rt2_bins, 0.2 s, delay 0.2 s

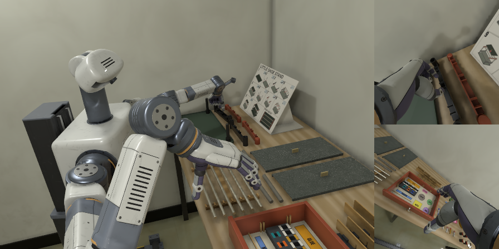R 411 -325 1184, 5 3 -100, 95 29 6, 96, tips 15 -12 123, 21 106 124, 4 106 125, -13 107 122, -28 104 102. L 433 866 865, 20 7 -98, 36 -93 1, 19, tips 15 -23 124, 15 -70 125, 7 -43 74, -10 -40 66, -21 -39 60. Base. Camera 411 -841 1572, -10 90 -42, 99 6 -11

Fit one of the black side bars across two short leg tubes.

0 128 128 128 128 128 128 0 128 128 128 128 128 128 128 128 128 128 128 128 128 128 128 128 128 121 128 128 128 206 128 128 128 128 128 128 128 128 128 128 128 128 128 128 128 128 128 128
